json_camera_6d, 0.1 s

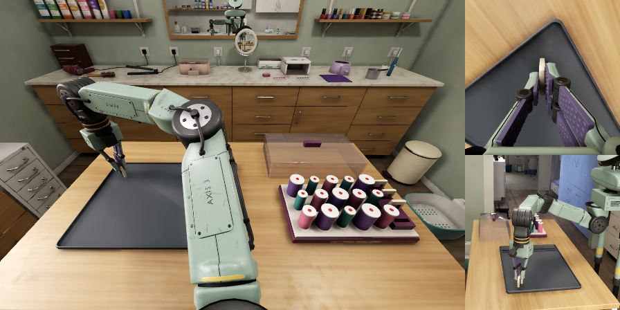R -390 33 623, 0 78 63, 58 -51 64, 7. Base. Camera 473, 0 -78 -63
{"arm": {"position": [-0.390, 0.033, 0.623], "rotation": [-0.814, -0.365, 0.452, 0.581, -0.509, 0.636], "gripper": 0.007}, "base": [0.000, 0.000, 0.000]}

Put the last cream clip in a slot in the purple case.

{"arm": {"position": [-0.388, 0.012, 0.605], "rotation": [-0.815, -0.365, 0.451, 0.580, -0.509, 0.636], "gripper": 0.000}, "base": [0.000, 0.000, 0.000]}
